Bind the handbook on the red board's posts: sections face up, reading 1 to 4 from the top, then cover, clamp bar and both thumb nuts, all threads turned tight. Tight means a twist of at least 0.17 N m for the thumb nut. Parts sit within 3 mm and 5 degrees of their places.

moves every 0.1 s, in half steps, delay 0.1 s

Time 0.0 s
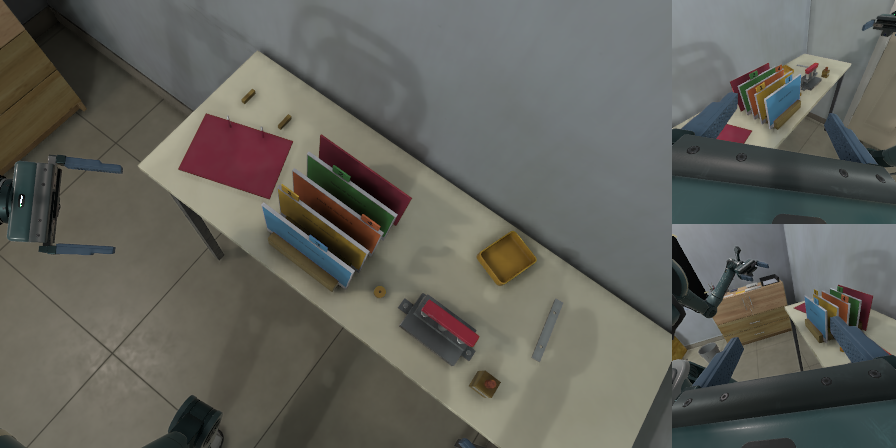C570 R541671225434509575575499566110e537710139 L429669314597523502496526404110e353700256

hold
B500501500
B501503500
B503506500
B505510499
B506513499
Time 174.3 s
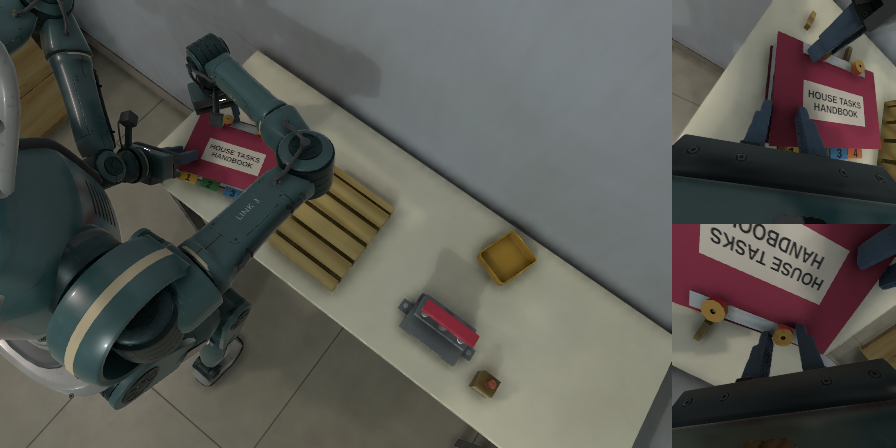C570 R453730391500600501406501465030e498661331 L433731370546570554588473460031e383665406

R501500501500500500500
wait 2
R500500500500546500490
R500502500500590500500
R500502500499610501500
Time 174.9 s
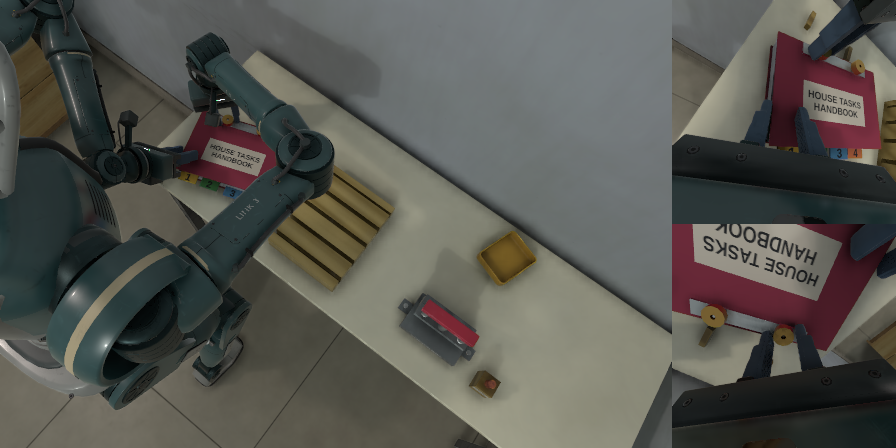C570 R453730391501600501401501486025e497661331 L433731370546570554588473460031e383665406

R499502499500612503500e500516497
R499502499500614503500
R499502499500612503494
R499502499500612503500
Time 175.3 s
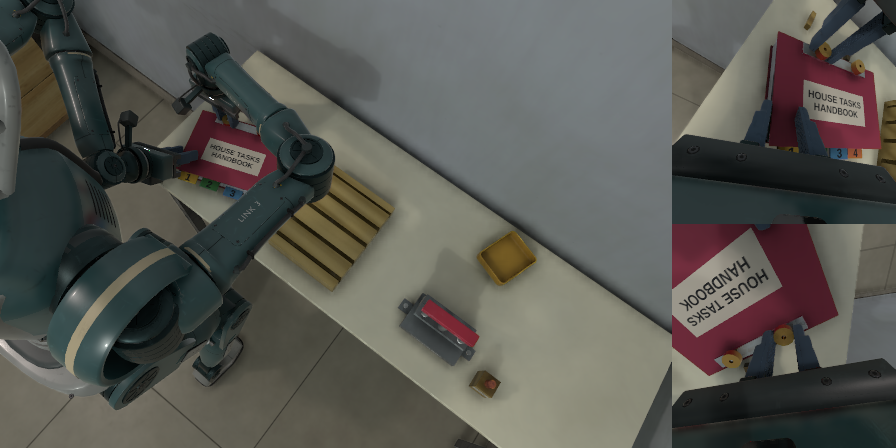C570 R453730391501600501422500562024e497663331 L433731370546570554588473460031e383665406

R499502499500612503500
R497502500500612503500
R497502500500612503500
R499502501501612501500
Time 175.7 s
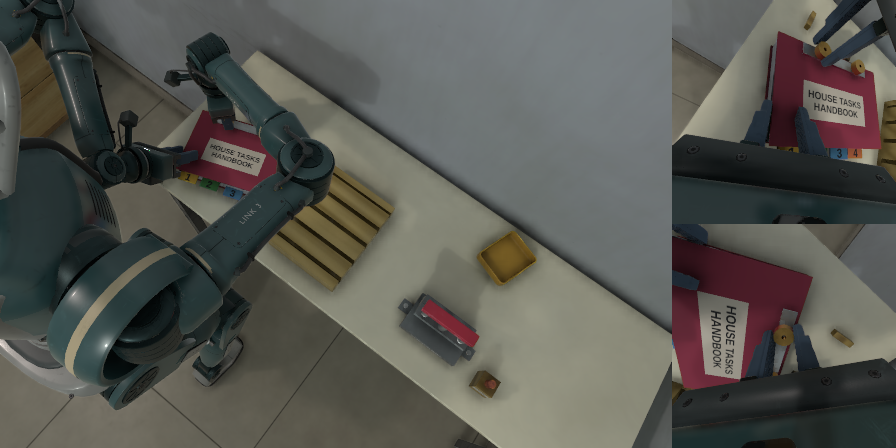C570 R453730390501600500491500600024e497665330 L433731370546570554588473460031e383665406

R499502501501612501500e497522494
R499502501501612501500
R499502501501612501500
R499502501501612501500
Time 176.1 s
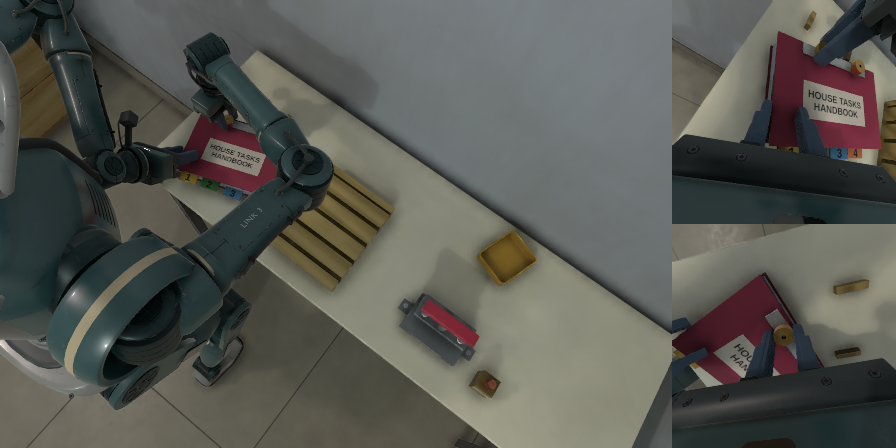C570 R453730390501600500566499575024e497669329 L433731370546570554588473460031e383664406

R499502501501612501500
R499502501501612501500
R499504501500612503500
R500504503500612503500
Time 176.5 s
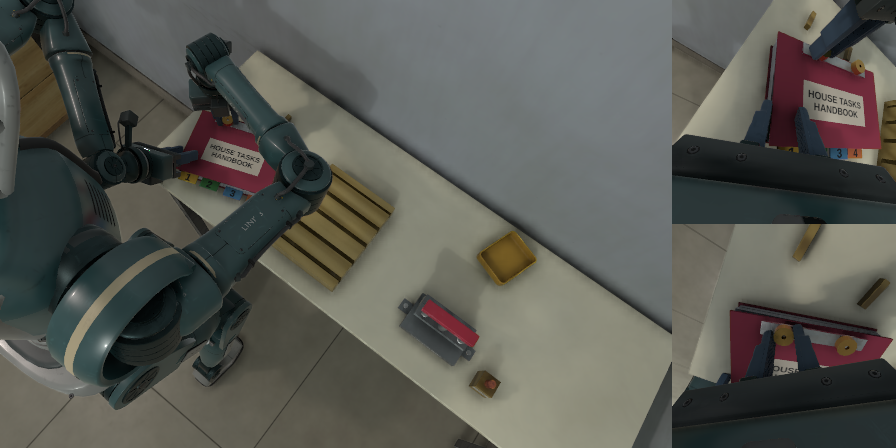C570 R453730390501600500600499503024e496672329 L433731370546570554588473460031e383665406

R500504503500612503500
R501504501501612501500
R501504501501612501500
R501504501500614500500
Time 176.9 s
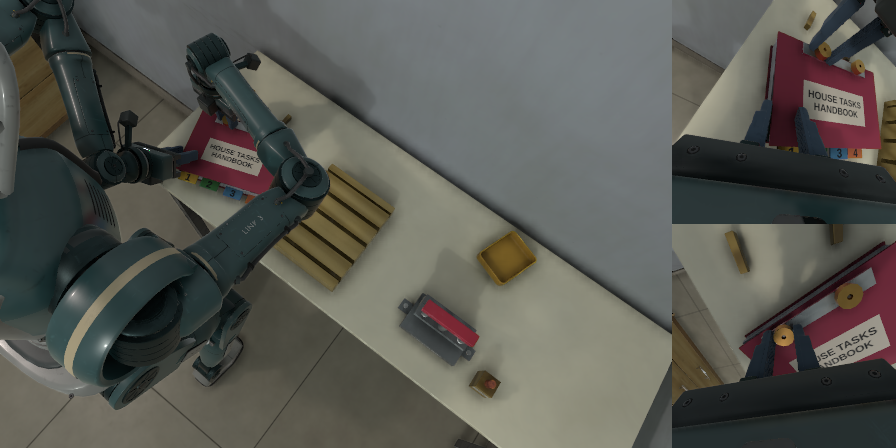C570 R453730390500600500571500430024e495676328 L433731370546570554588473460030e383665406

R501504501499612501500
R501504501500612503500e488530492
R501504501500612500500
R503504500500612500500
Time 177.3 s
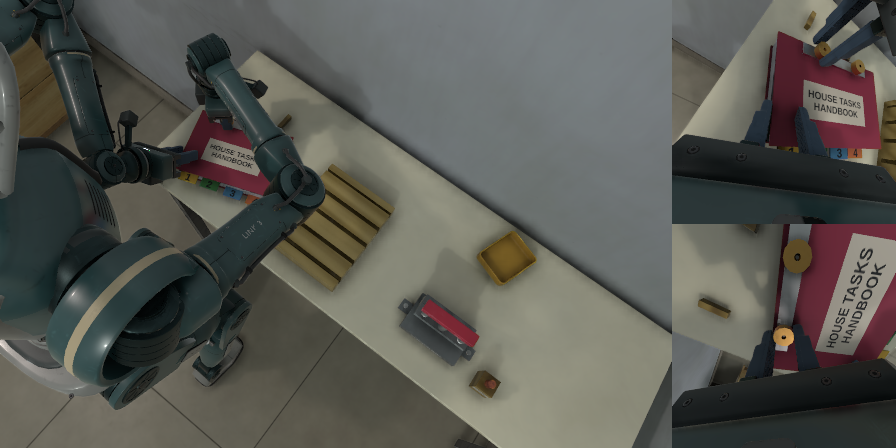C570 R452730391500600500498500400024e493680327 L433731370546570554588473460031e383665406

R503504500500606500500
R503504500500568500500
R503504500500526500500
hold
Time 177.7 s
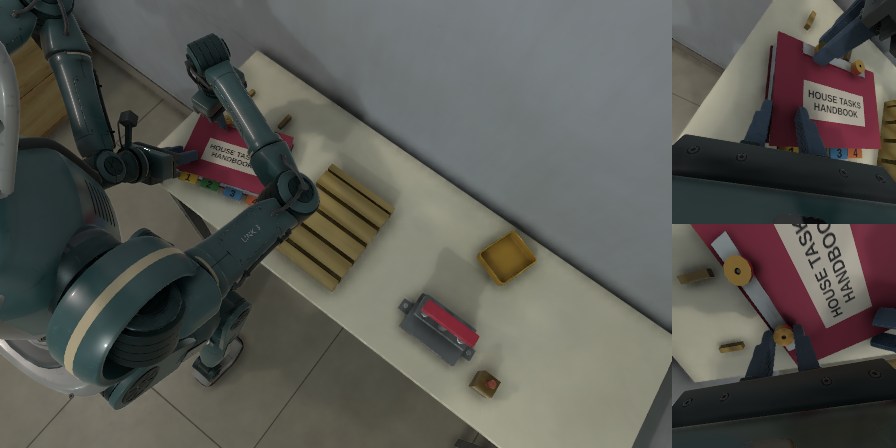C570 R452730391500600501441501419024e490685326 L433731370546570554588472460030e383665406

hold
R503504500500454500510
R503504500500408500506
R500502500500388500500
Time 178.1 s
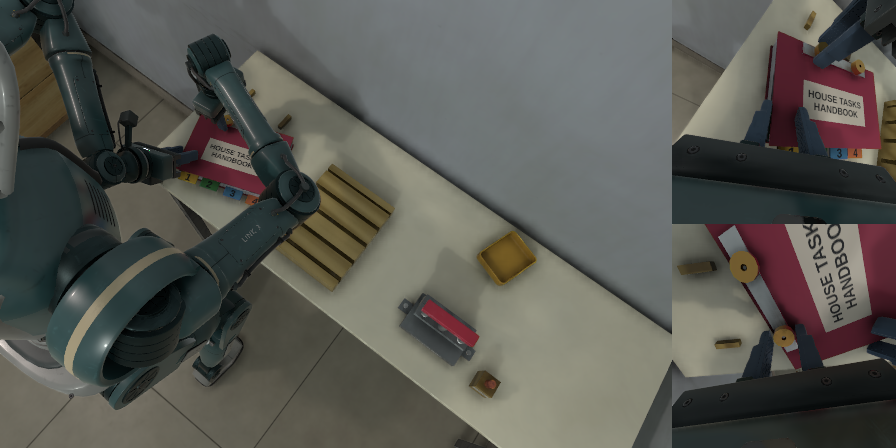C570 R453731390500600500459500409034e491684326 L433731370546570554588473460031e383665406

R500500500501388499500
R501498501501388499500
R501498501499386499500
R499500501499388499500
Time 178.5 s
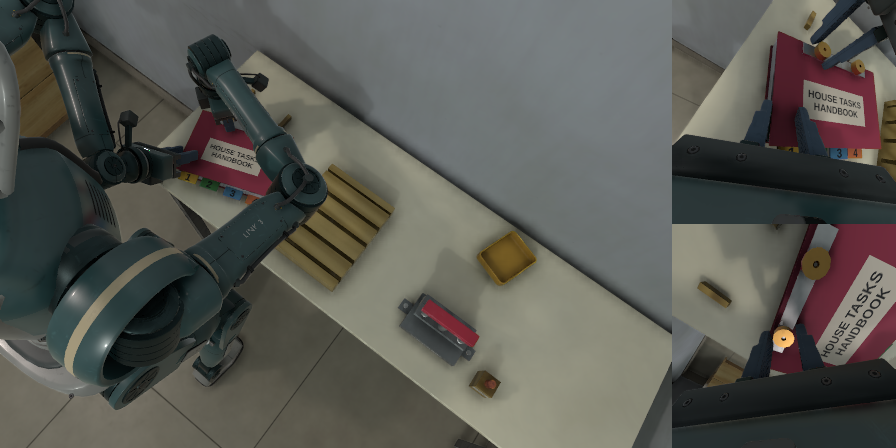C570 R453730391500600501538501408030e494679327 L433731370546570554588473460031e383665406

R497500500500388500500
R500500500500388500500
R501500501500388500500
R500500500500388500500
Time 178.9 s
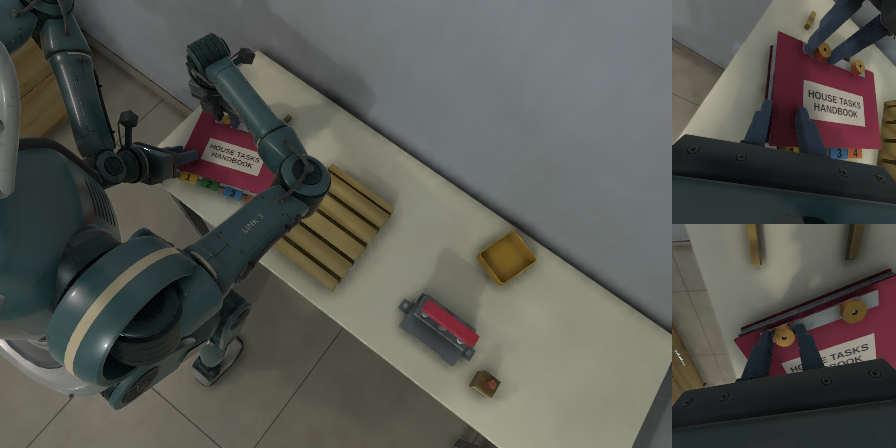C570 R453730390500600500594500465030e495674328 L433731370546570554588473460031e383665406

R501500501501388499500
R500500500501388499500
R500500500500388500500
R500500500499388499500
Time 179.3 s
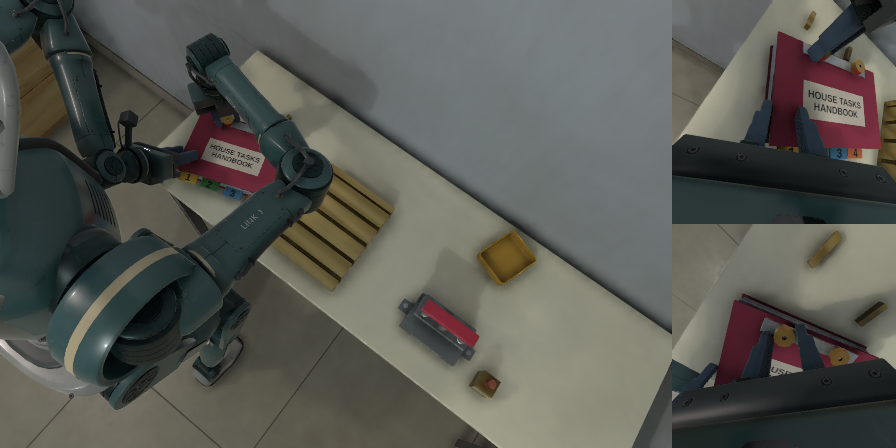C570 R453730390501600501590499544030e496670329 L433731370546570554588473460031e383665406

R501500501500388500500
R500500500500388500500
R501500501500388500500
R500500500499388499500
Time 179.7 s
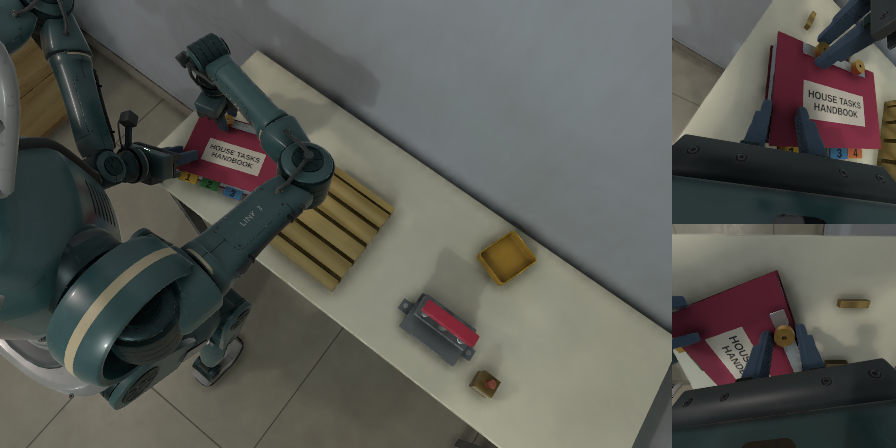C570 R453730390500600500530499595030e497667330 L433731370546570554588473460031e383665406

R500500500500388497500
R500502500500388500500
R500500503500388500500
R501500501500388500500
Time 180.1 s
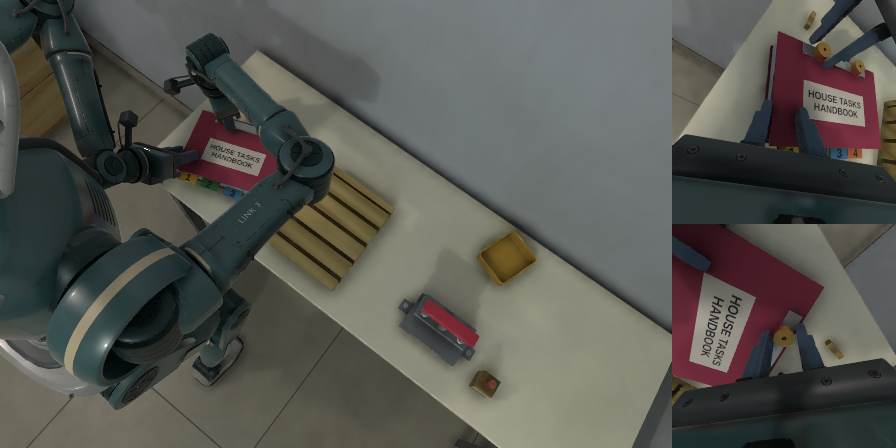C570 R453730390500600500451500587030e497664330 L433731370546570554588473460031e383665406

R500500500500388500500
R500500500500388500500
R500500500500388497500
R500500500500388497500
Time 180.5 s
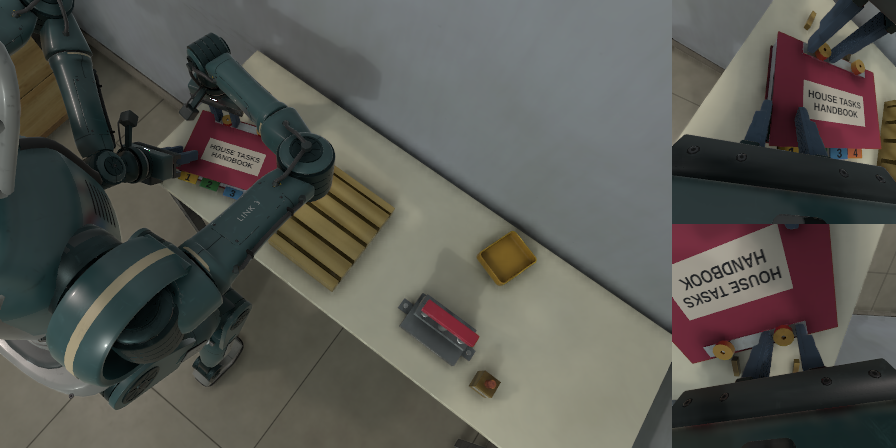C570 R453730391500600501403500525030e498662331 L433731370546570554588473460031e383665406

R499500501500394500500
R499500501500434500500
R501502501500474500500
hold
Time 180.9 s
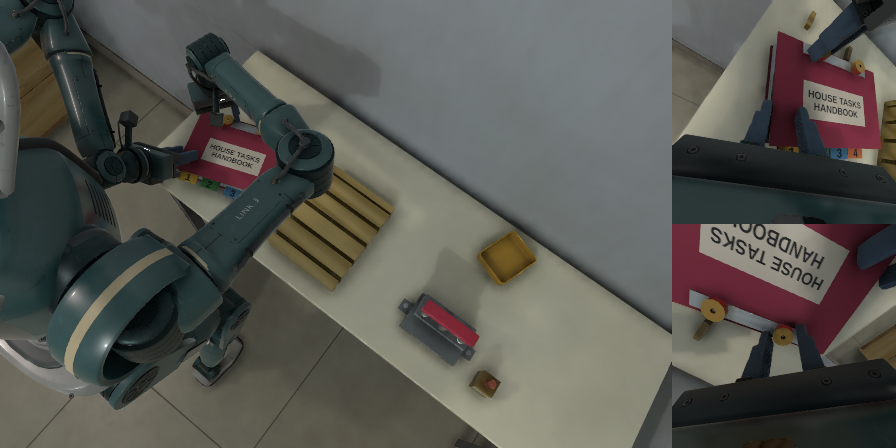C570 R453730391500600501406501465030e497660331 L433731370546570554588473460031e383665406

hold
R500500500500546500485
R500500500500590500500
R500500500499610501500
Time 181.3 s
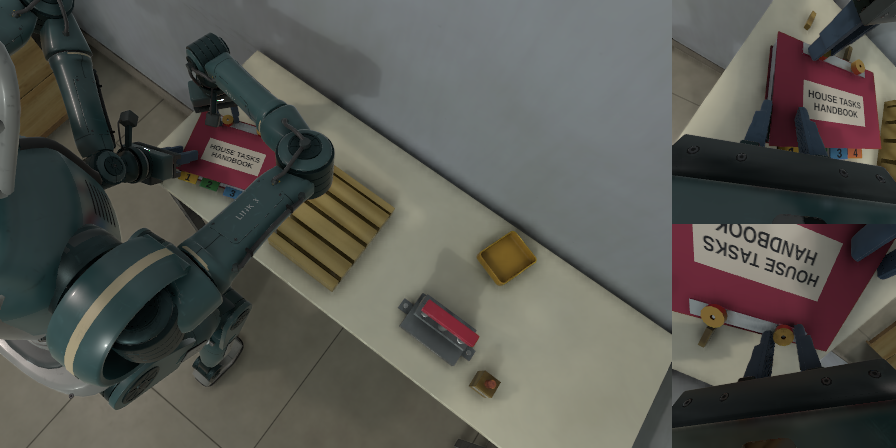C570 R453730391501600501401501485025e497661331 L433731370546570554588473460031e383665406

R500500500500612503500e500516497
R500500500500614503500
R500500500500612503500
R499500499500612503500
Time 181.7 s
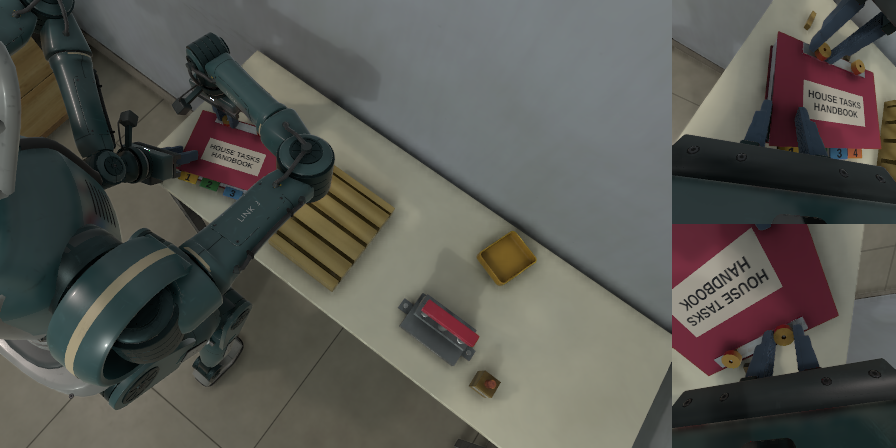C570 R453730391501600500421501562024e497663331 L433731370546570554588473460031e383665406

R497502500501612501500
R499502501501612501500
R499502501501612501500
R499502501501612501500
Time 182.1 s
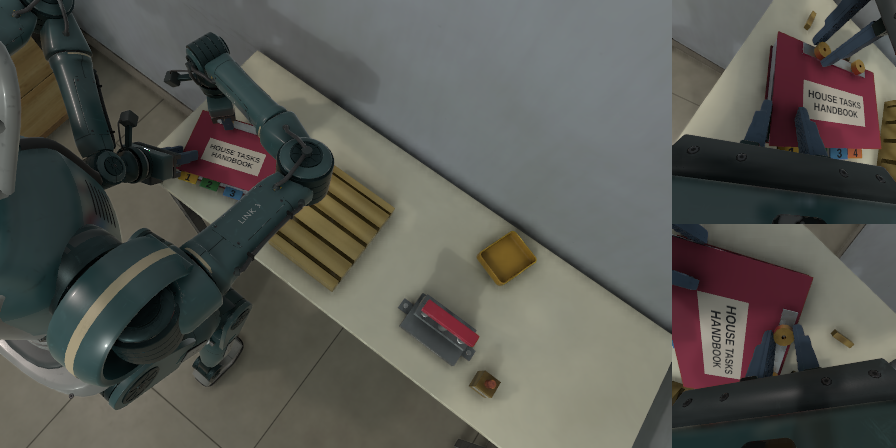C570 R453730390501600500491500600024e497665330 L433731370546570554588473460031e383665406

R499502501501612501500
R499502501501612501500
R499502501503612503500
R499502501501612501500e497522494
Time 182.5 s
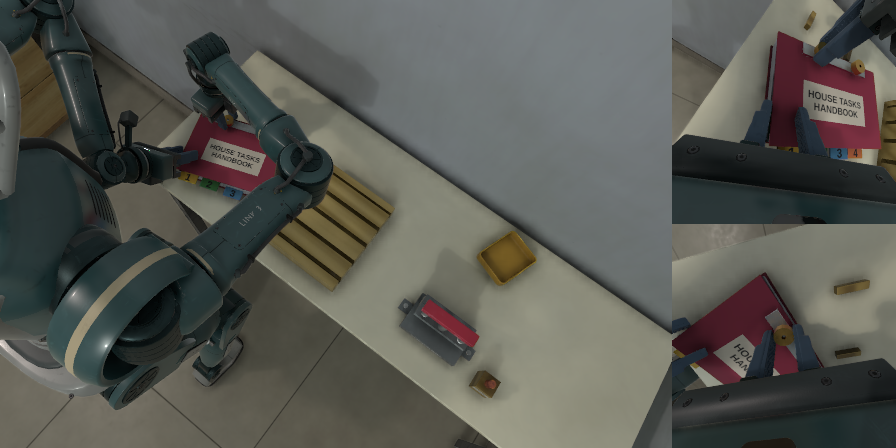C570 R453730390501600499566500575024e496668330 L433731370546570554588473460031e383665406

R499502501501612501500
R499502501501612501500
R499502501501612501500
R500502503501614501500
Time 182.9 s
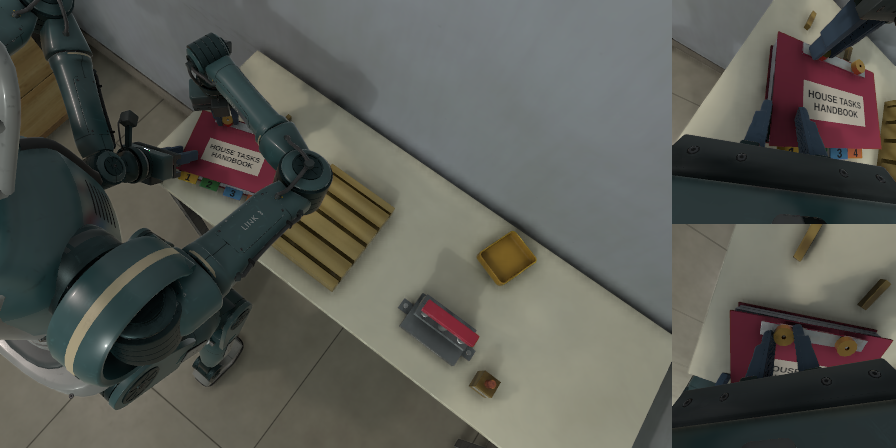C570 R453730390501600500600499504024e496672329 L433732370546570554588473460030e383665406

R500502503501612501500
R501502501501614501500
R501502501501614501500
R501502501501614501500
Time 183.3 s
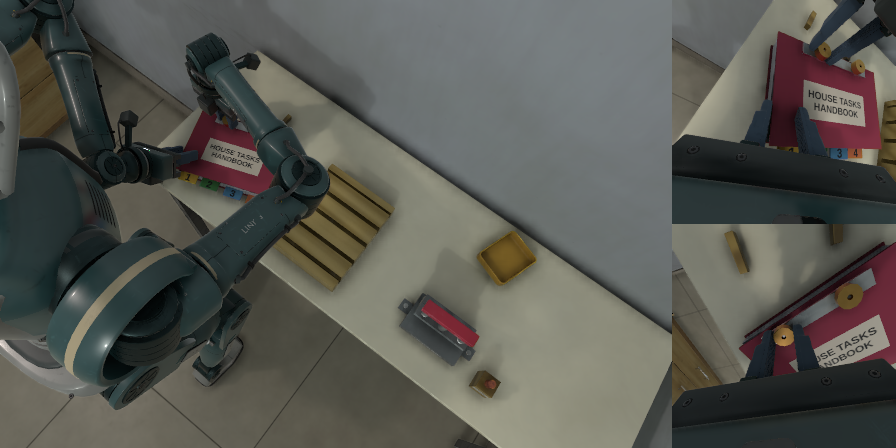C570 R453730390501600500571499430024e495675328 L433732370546570554588473460030e383665406

R501502501501612501500
R501502501501612501500e490530490
R501502501501614501500
R501502501501614501500
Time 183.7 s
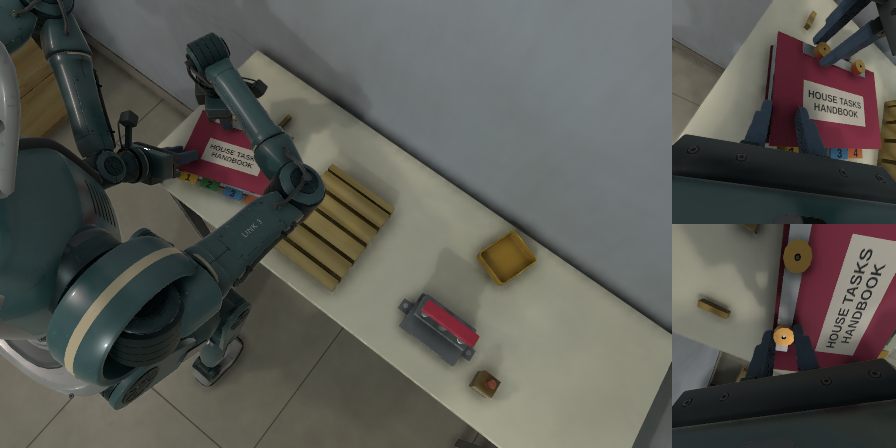C570 R453730391500600500498500400024e493680327 L433732370546570554588473460030e383665406

R501502501501606501500
R503502500501568501500
hold
hold
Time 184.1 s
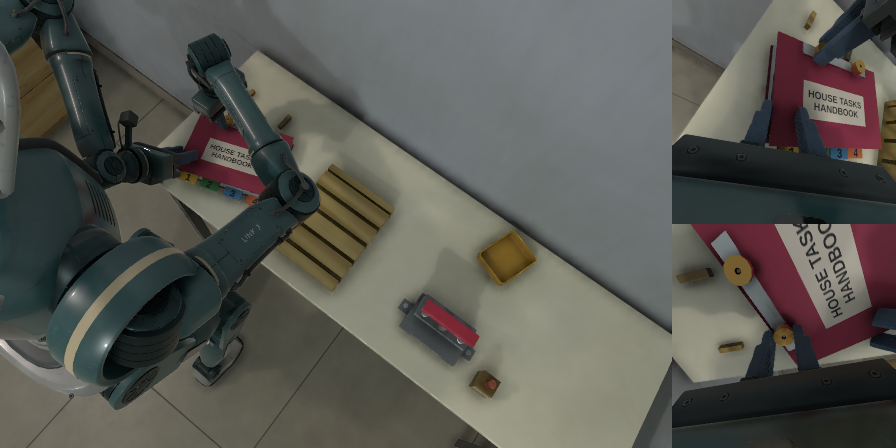C570 R453730391500600500442500419024e491684326 L433732370546570554588473460030e383665406

hold
R503502500500502497510
R503502500500500497507
R500502500500500500500
hold
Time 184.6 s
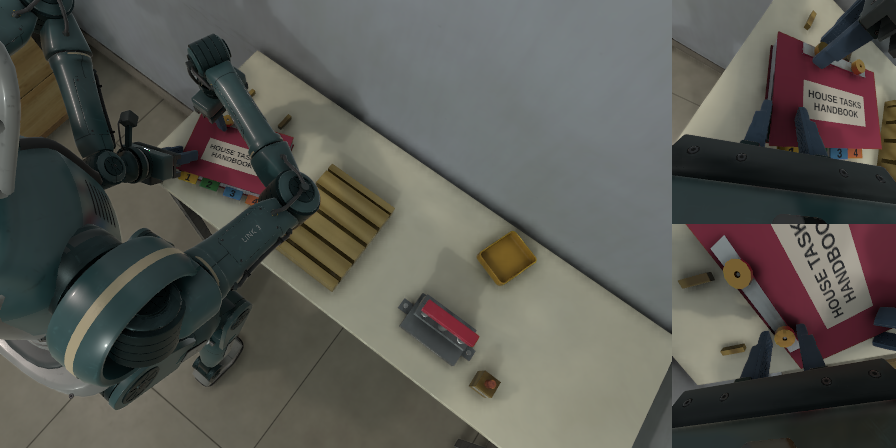C570 R453730390501600500441501419031e491684326 L433732370546570554588473460031e383665406

R499500501500476500500
R499500501500434500500
R500500500500406500500
R500500500500396500500
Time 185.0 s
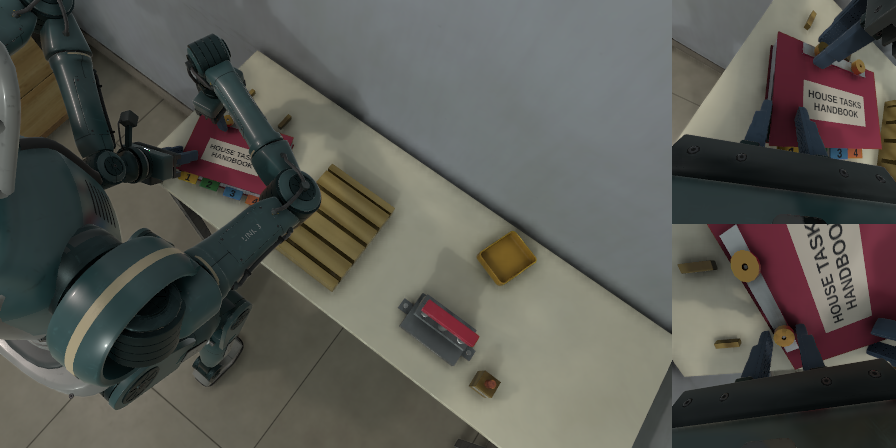C570 R453730391500600500459501409031e491683326 L433732370546570554588473460030e383665406

R500500500500394500500
R500500500500392500500
R500500500500394500500
R500500500501394499500
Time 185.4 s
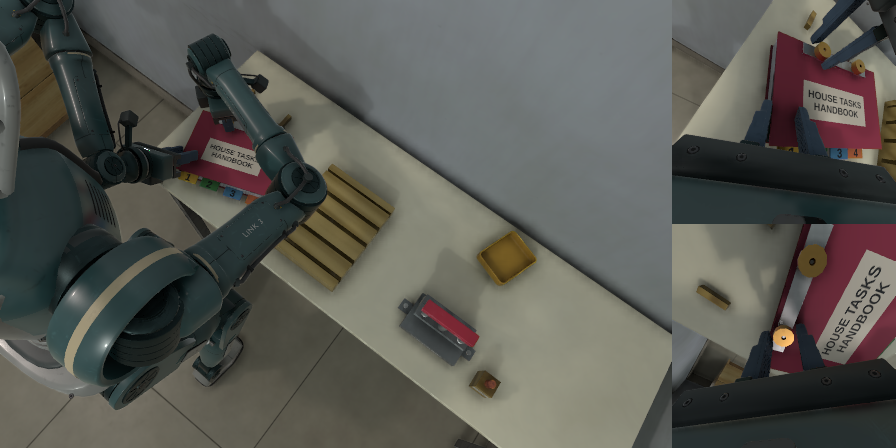C570 R453730390500600500534500406031e494678327 L433732370546570554588473460030e383665406

R501500501501394499500
R500500500500394500500
R501500501499394499500
R499500501500394500500
